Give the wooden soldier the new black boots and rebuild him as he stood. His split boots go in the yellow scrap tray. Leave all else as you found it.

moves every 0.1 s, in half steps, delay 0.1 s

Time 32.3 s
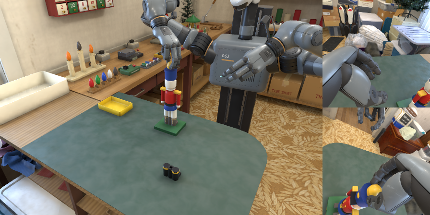C530 R504575466499600500566501425022t517527623i525565625m506566625r486543556e482548566 L552575437440571536552500586036t517479624i526427625m506427625r487460567e675580446

R496500499501404498500t500508499i500495499m500496499
R496500499501426498500t500501500i500499500m500499500e509484434
R498500499501464498500t500499500i500501500m500501500
R498500499501508498500t500499500i500501500m500502500
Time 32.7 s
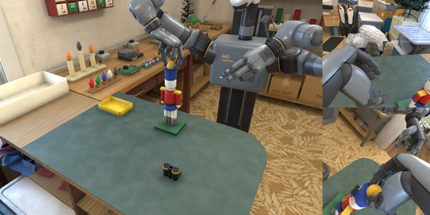C530 R504574466500600500597500475023t518527623i525566625m506567625r486543556e483545554 L552574437440571537552500586036t517479624i526427625m506427625r487460567e675580446

R498500499502548501500t500498500i500502500m500503500
R499500502502582501500t500498500i500502500m500503500
R501500502500600500500t500496499i500503499m500504499e494520583
R504498501498608499500t500498500i500503499m500503500
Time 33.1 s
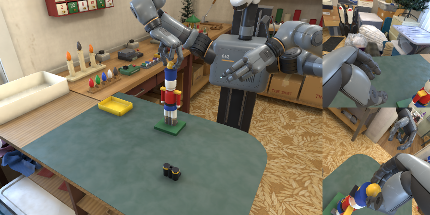C530 R504575466499600501585501447028t518524623i525569626m506570625r486543556e482547561 L552575437440571537552500586036t517479624i526427625m506427625r487460567e675580446

R504498499500608500500
R504500499500608500500i500503500r500499503
R505500497500608500500i500501500r500498506
R505500497500608500500t499500500r500498507e509480496
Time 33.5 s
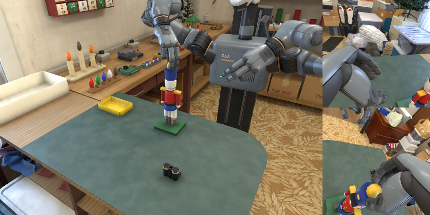C530 R504575466500600501518501402033t517522623i526572625m506572625r487542557e482551574 L552574437440571537552500586036t517479624i526427625m506427625r487460567e675580446

R502500499500610500500r500499506
R501500498499610502500r500500504
R499500498501610502500t500499500r500500503
R499500498502610501500
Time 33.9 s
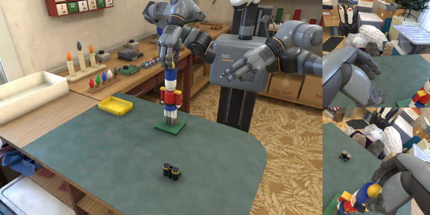C530 R504575466501600500440500420034t517522623i526573625m506572625r487540565e484545569 L552574437440571537552500586036t517479624i526427625m506427625r487460567e675580446

R498500499502610501500
R498500499504610501500e559438418
R498500499504610501500t500504501i500495500m500494500e569442419
R498498499504610501500t500504500
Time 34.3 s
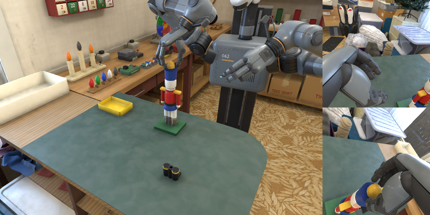C530 R504575465501600499400501490034t517521623i526573625m506572625r487540567e494531553 L552574437440571537552500586036t517479624i526427625m506427625r487460567e675580446

R498500499502596501500t500505500i499495500m500494500
R498502499502572501500t500505500i499495500e540486451
R499500502502536501500i499494500m500499499
R502498501502492501500t500499500i500497500
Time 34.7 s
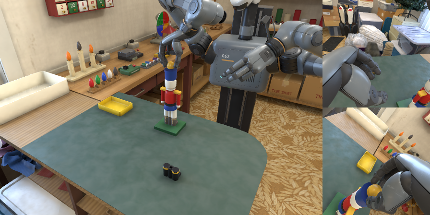C530 R504575465500600500420500560024t516526624i525566625m506567626r487540567e506525538 L552575437440571537552500586036t517479624i526427625m506427625r487460567e675580446

R501500502500450500500t501506498i500497499m500495498
R503500503498418499500t501511497i500494498m500492498r500500497e462512558
R503498503498398499500t501517495i499492497m500491497
R504498501500390500500r500500497
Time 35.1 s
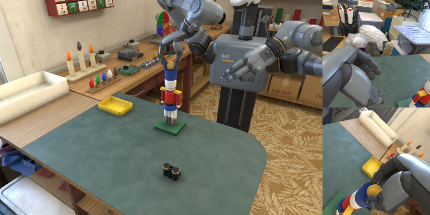C530 R504575465500600500405500530023t517526623i525566625m506566625r487540566e501526545 L552574437440571537552500586036t517479624i526427625m506427625r487460567e675580446

R503498503500390500500t500515496r500500497e441552582
R503498503498390499500r500500497
R503498503498390499500r500500497
R501498502498390499500
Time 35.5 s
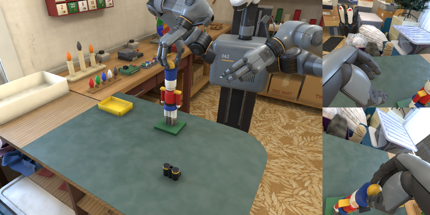C530 R504575465500600501414501450022t517528623i525566625m506566625r487540562e489537562 L552574437440571537552500586036t517479624i526427625m506427625r487460567e675580446

R501498502498390499500r500501497
R501498502498390499500e484544543
R499498502498390499500
R498498501499392498500r500501498
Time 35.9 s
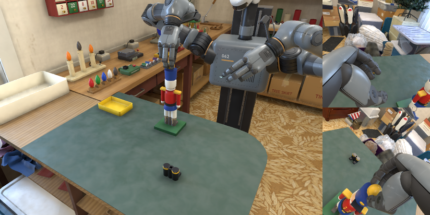C530 R504575466499600501479501402022t517528623i525565625m506566625r487541558e482550573 L552574437440571537552500586036t517479624i526427625m506427625r487460567e675580446

R496498501499392498500
R496498501498392499500
R496498501498392499500e504470437
R496498499501392498500
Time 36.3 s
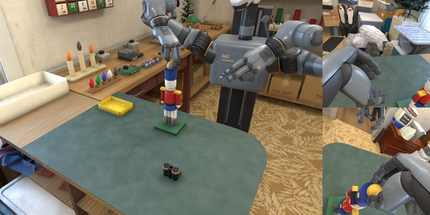C530 R504575466499600500557501418022t517528623i525566625m506566625r487542556e481550570 L552574437440571537552500586036t517479624i526427625m506427625r487460567e675580446

R496498499501404498500t500508498i500495499m500495499
R497498497500428500500t500501500i500499500m500499500
R498498499500464500500t500499500i500501500m500501500
R500498500502508501500t499498500i500501500m500502500
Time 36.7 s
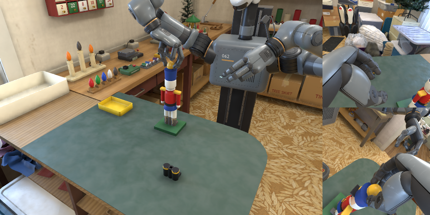C530 R504575466500600499597500475023t517527623i525566625m506567625r487542556e482546554 L552575437440571537552500586036t517479624i526427625m506427625r487460567e675580446

R499498502502548501500t499498500i500502500e500500539
R499500502502582501500t500498500i500502500m500503500
R501500502500600500500t500497500i500503500m500503500
R504500501500608500500
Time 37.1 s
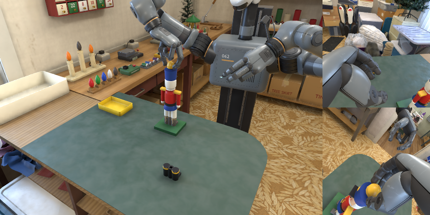C530 R504574466499600501585501447028t517524624i526569625m506569625r487542556e482546561 L552575437440571537552500586036t517479624i526427625m506427625r487460567e675580446

R504500501500608500500m500502500r500499502
R505500497500608500500r500499505e502514540
R505500497500608500500i500501500r500500506
R502498499500610500500t500499500r500499506
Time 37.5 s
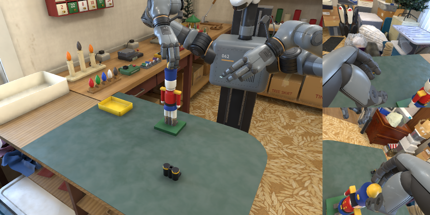C530 R504575466500600501519501402033t517522623i526571625m506572625r487541559e482551574 L552574437440571537552500586036t517479624i526427625m506427625r487460567e674580446

R501500498499608502500r500499505e514464477
R501500498499610502500r500499504
R501500498501610502500
R499500498502610501500
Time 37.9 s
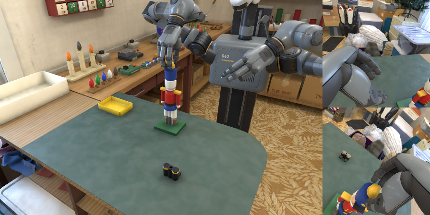C530 R504574466501600500440500420034t517522623i526572625m506572625r487540566e485545570 L552574437440571537552500586036t517479624i526427625m506427625r487460567e675580446

R496500499502612501500
R498502499504610501500e558438416
R498502499504610501500t500505500i499493499m500494499
R498498499504610501500e565458420
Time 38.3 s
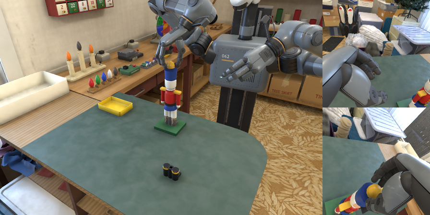C530 R504574465501600499400501490034t517522623i526572625m506572625r487540566e494531553 L552574437440571537552500586036t517479624i526427625m506427625r487460567e675580446

R498500499504598501500m500494500
R500500500501572502500t500501500m500495500e548478453
R499500502502544501500t501503499m500498499e540482473
R501498502500518500500t501510498i500496499m500496498r500500498
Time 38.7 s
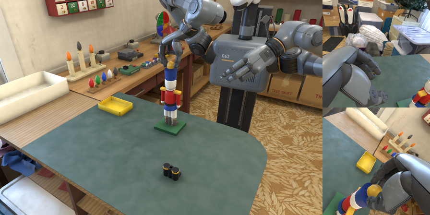C530 R504575465500600500418500557025t517525624i525566624m506567625r487540567e506524539 L552575437440571537552500586036t517479624i526427625m506427625r487460567e675580446

Rt501514497i500495499m500495498r500500497
Rt501512497m500494498r500500497
Rt501513497i499493499m500493498r500500497
Rr500500497
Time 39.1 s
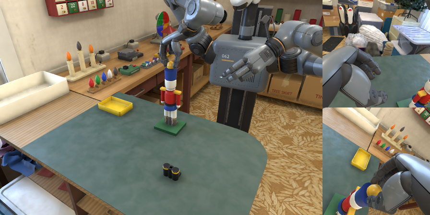C530 R504574465500600500423500564022t517527623i525566624m506567625r487540564e509523538 L552574437440571537552500586036t517479624i526427625m506427625r487460567e675580446

Rm500493497r500500497
Rr500500497
hold
Rt502514497i499493498r500501497
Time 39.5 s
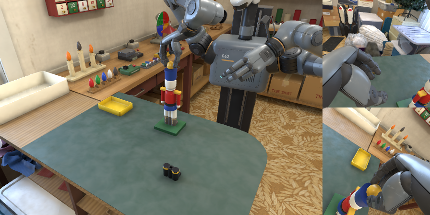C530 R504574465500600500423500564022t517527623i525565625m506566624r487540560e509523538 L552574437440571537552500586036t517479624i526427625m506427625r487460567e675580446

Rm500493498
Rt502515496
R502500501500498500500r500501499
R502502501500484500500
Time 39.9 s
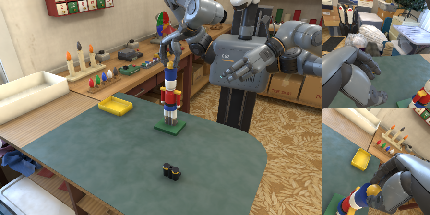C530 R504574465500600500423500563022t517527623i525565625m506566625r487541557e509523538 L552574437440571537552500586036t517479624i526427625m506427625r487460567e675580446

R502502501500462500500
R501502502500432500500
R501502502500406500500e453518568
R501502502500394500500
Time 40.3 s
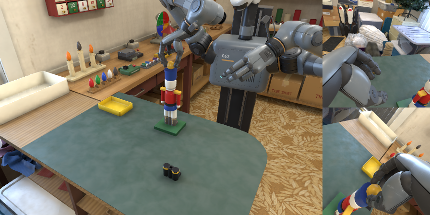C530 R504574465500600500405500530022t518528623i525566625m506566625r487542557e504524544 L552575437440571537552500586036t517479624i526427625m506427625r487460567e675580446

R504502501500390500500e428556576
R503502503500388500500t499514496i499491497m500492497r500501500
R503502503499388498500
R503502503499390498500
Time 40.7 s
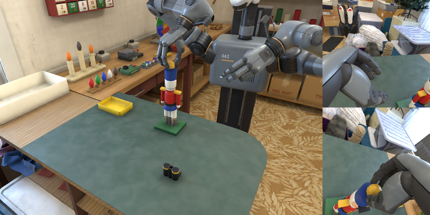C530 R504574465500600500413500450021t518528623i525566625m506566625r486542557e491535560 L552575437440571537552500586036t517479624i526427625m506427625r487460567e675580446

R503500503498390499500
R501500502498390499500
R499500502498390499500
R499500502498390499500
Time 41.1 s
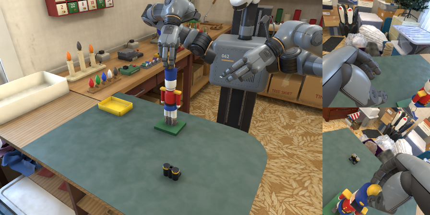C530 R504574466500600501478501402021t516528623i525566624m506567625r486543557e482550573 L552574437440571537552500586036t517479624i526427625m506427625r487460567e675580446

R499500502498390499500e500496492
R498500501500394500500
R498500501500392500500
R496500501501390498500
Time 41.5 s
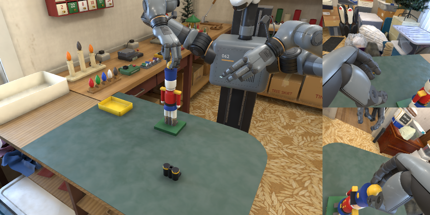C530 R504574466499600500558501418022t516528623i525566624m506567625r486543557e482550571 L552574437440571537552500586036t517479624i526427625m506427625r487460567e675580446

R496500499501396498500t501511497i500494498m500493497e508474417
R498500499498416499500t500504499i500498499m500497499
R498500499500444500500t500499500i500501500m500501500
R498500499500486500500i500501500m500502500
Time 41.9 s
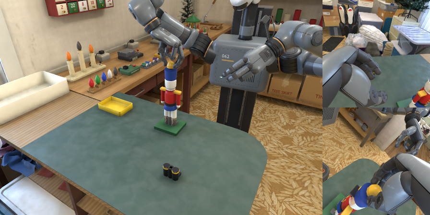C530 R504574466500600500598500478024t517527623i525567624m506567625r486543557e483545553 L552574437440571537552500586036t517479624i526427625m506427625r487460567e675580446

R500500500500528500500t499499500i500502500m500502500
R501500502502566501500t499498500i500502500m500503500e497508559
R501500502502594501500t500496500i500504500m500504500
R501500502500606500500i500503500
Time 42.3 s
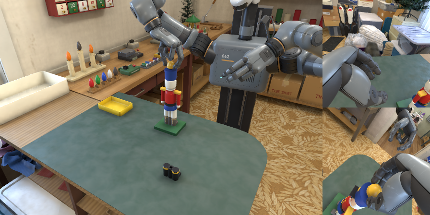C530 R504575466500600501585501447028t516525623i526569624m506570625r486543557e482546559 L552575437440571537552500586036t517479624i526427625m506427625r487460567e675580446

R502500501500608500500r500499502
R504500499500608500500r500499505
R505500497500610500500r500499505e502506530
R505500497499608502500r500499505
